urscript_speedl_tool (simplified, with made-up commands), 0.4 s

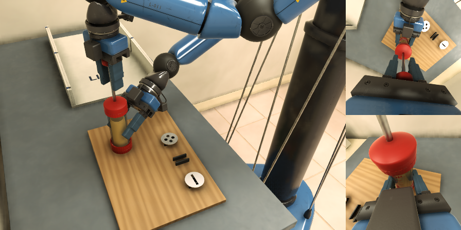R -142 563 606, -56 50 -66, -76 0 64, 49. L -144 404 603, 0 100 0, 77 0 -64, 31. Base. Camera 642, 0 65 76, 100 -1 0

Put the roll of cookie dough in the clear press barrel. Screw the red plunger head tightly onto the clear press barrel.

right: speedl(in_tool([0.000, 0.000, 0.000, 0.00, 0.00, 0.00]), a=5)
right: rq_move(151)
left: speedl(in_tool([0.000, 0.000, 0.001, 0.00, -0.01, 2.07]), a=5)
left: rq_move(199)
set_base([0.000, 0.000, 0.000])
